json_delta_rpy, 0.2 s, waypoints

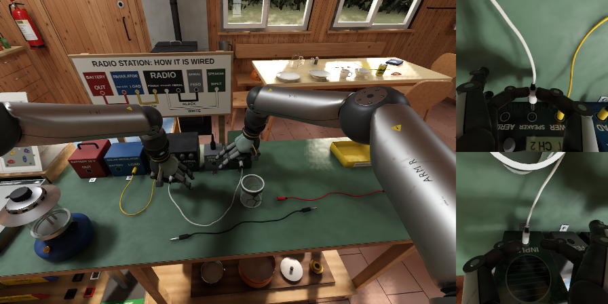R 718 -113 78, 13 18 -98, -20 97 15, 26, tips 0 -24 129, 23 94 136, 0 20 130, -23 96 134. L 657 162 51, 14 -2 -99, 10 100 0, 7, tips 0 14 129, 23 -78 145, 0 -10 131, -23 -76 145. Base. Camera 142 -8 614, 76 -7 -64, -9 -100 0

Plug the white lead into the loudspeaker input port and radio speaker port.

{"right": {"position": {"x": -11.4, "y": -9.0, "z": 32.3}, "rotation": {"roll": -0.1, "pitch": 0.5, "yaw": 0.0}, "grip": 0.19, "thumb": {"thumb_x": 0.0, "thumb_y": 1.7, "thumb_z": 0.3}, "index": {"index_x": 0.0, "index_y": 7.3, "index_z": -6.0}, "middle": {"middle_x": 0.0, "middle_y": 0.5, "middle_z": -0.4}, "ring": {"ring_x": 0.0, "ring_y": 5.7, "ring_z": -4.3}}, "left": {"position": {"x": 14.0, "y": 0.0, "z": -9.2}, "rotation": {"roll": 0.0, "pitch": -0.2, "yaw": 0.0}, "grip": 0.00, "thumb": {"thumb_x": 0.0, "thumb_y": -8.1, "thumb_z": -5.1}, "index": {"index_x": 0.0, "index_y": 0.8, "index_z": -0.4}, "middle": {"middle_x": 0.0, "middle_y": 12.2, "middle_z": -6.4}, "ring": {"ring_x": 0.0, "ring_y": -0.1, "ring_z": -0.1}}, "base": {"forward": 0.4, "left": -0.1, "turn_left": 0.0}}
